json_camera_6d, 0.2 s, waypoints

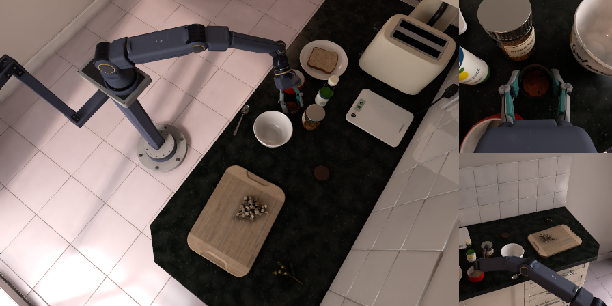R 248 -182 1109, 34 84 41, -90 42 -13, 55. Camera 1029, -2 -32 -95
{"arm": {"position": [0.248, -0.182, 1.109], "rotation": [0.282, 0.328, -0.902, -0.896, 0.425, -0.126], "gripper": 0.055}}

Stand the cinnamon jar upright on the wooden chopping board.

{"arm": {"position": [0.248, -0.188, 1.090], "rotation": [0.282, 0.328, -0.902, -0.896, 0.425, -0.125], "gripper": 0.045}}
